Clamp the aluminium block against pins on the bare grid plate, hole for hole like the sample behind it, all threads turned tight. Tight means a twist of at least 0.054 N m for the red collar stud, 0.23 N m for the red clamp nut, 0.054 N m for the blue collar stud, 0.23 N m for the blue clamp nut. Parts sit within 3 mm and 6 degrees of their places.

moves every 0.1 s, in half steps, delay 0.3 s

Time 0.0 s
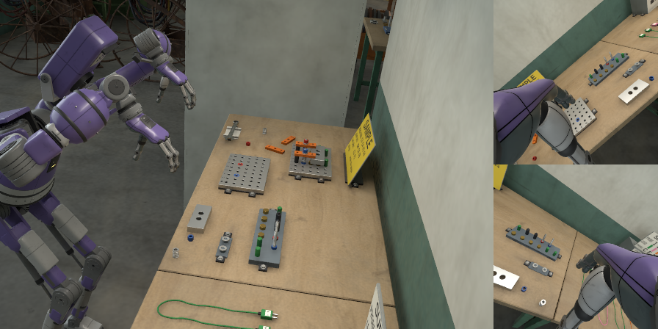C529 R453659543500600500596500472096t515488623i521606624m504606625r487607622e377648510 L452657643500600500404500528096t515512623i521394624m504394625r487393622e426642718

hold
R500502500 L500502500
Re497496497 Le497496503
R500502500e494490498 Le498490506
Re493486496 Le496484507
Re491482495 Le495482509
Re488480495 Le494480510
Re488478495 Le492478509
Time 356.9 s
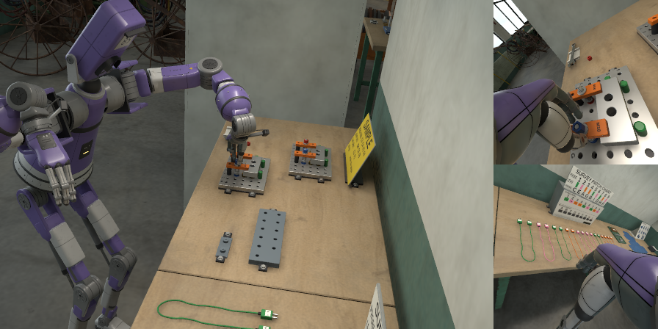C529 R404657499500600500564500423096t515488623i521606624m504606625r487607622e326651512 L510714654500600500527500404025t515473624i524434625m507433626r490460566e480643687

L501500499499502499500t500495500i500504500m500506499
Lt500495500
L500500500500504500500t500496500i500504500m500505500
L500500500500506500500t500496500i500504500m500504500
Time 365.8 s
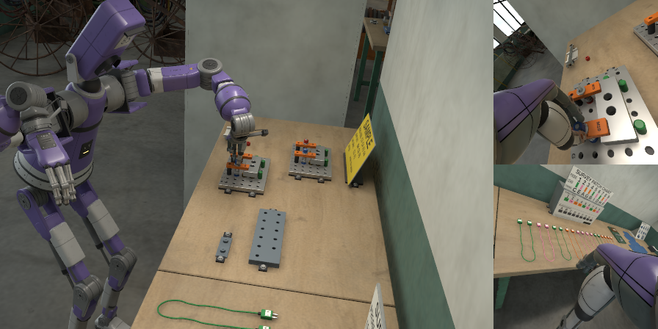C529 R404657499500600500564500423096t515488623i521606624m504606625r487607622e325650512 L510714654500600500517500401013t515469624i524442626m506440625r490460566e479644688

L500500503500602500500r500500497
L499500501500602500500r500500497
L500500503499602499500i499508497r500500497
L500500503499600499500r500499497e442542593
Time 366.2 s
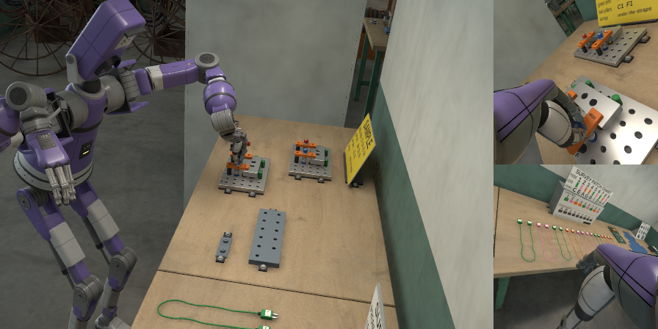C529 R404657499500600500564500423096t515488623i521606624m504606625r487607622e325651512 L510714653500600500446499416009t516465624i523442625m506441625r490460563e476641698

L500500503500600500500
L502500504500602500500t499480493r500499497
L503500503499596499500
L503500503499592499500
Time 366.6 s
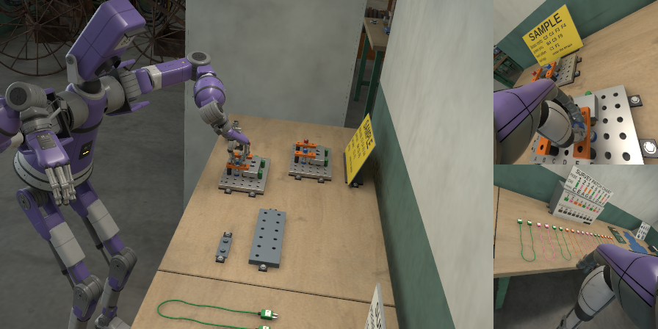C529 R404657499500600500564500423096t515488623i521606624m504606625r487607622e326651512 L510714653499600500402499478009t516465624i524442625m506441625r490459559e466646716

L503500503497588500500r500499499
L503500503499580501500
L503500503499578501500
L504500501497578500500e511490491
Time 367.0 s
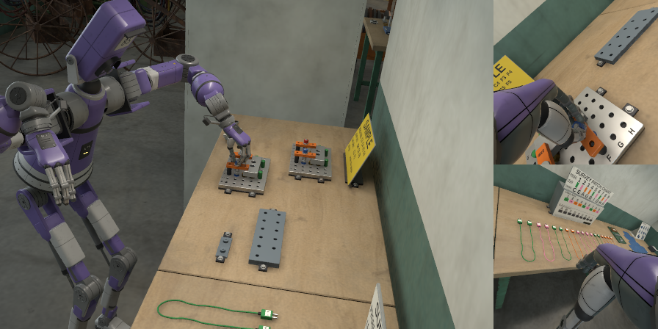C529 R404657499501600500564500423096t515488623i521606624m504606625r487607622e326651512 L510714653500600501413499549009t516465624i524442625m506440625r490458556e453653729

L504500501497576500500
L504500501499580501500
L504500498499588501500
L504500498499594501500
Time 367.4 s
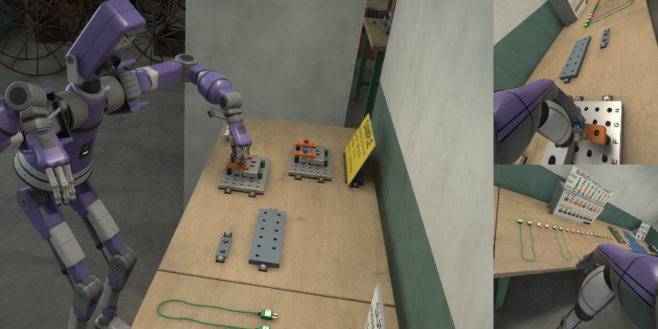C529 R404657499500600500564500423096t515488623i521606624m504606625r487607622e325650512 L510714654500600501462499593009t516465624i524442625m506440625r490458556e453653729

L504500498499600501500t498481492r500499500
L503500497499600501500
L503500497499602501500e562494416
L503500497500602500500
